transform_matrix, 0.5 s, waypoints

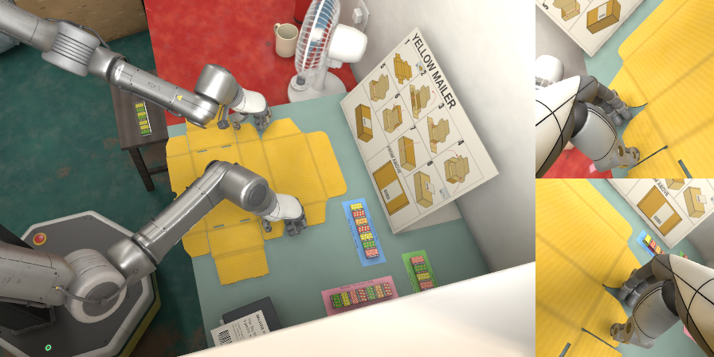R 679 -190 801, -14 -13 -98, 99 -6 -13, 35, tips 14 25 134, 25 78 136, 6 75 135, -11 76 131. L 688 115 802, -12 14 -98, -99 2 13, 42, tips 14 -22 134, 25 -81 136, 7 -80 135, -11 -80 131. Base. Camera 499 -553 1823, 17 43 -89, 96 -29 4
right matrix: 0.038 0.989 -0.140 0.679 0.990 -0.056 -0.131 -0.190 -0.137 -0.134 -0.982 0.801; gripper: 0.035; thumb: 0.014 0.025 0.134; index: 0.025 0.078 0.136; middle: 0.006 0.075 0.135; ring: -0.011 0.076 0.131
left matrix: -0.039 -0.992 -0.121 0.688 -0.990 0.021 0.142 0.115 -0.138 0.126 -0.982 0.802; gripper: 0.042; thumb: 0.014 -0.022 0.134; index: 0.025 -0.081 0.136; middle: 0.007 -0.080 0.135; ring: -0.011 -0.080 0.131
base: 0.000 0.000 0.000

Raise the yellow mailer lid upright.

right matrix: 0.037 0.989 -0.146 0.612 0.990 -0.056 -0.131 -0.187 -0.138 -0.140 -0.981 0.801; index: 0.025 0.075 0.136
left matrix: -0.040 -0.991 -0.127 0.621 -0.989 0.022 0.143 0.118 -0.139 0.131 -0.982 0.801; thumb: 0.013 -0.022 0.134; index: 0.025 -0.079 0.135; middle: 0.006 -0.080 0.135
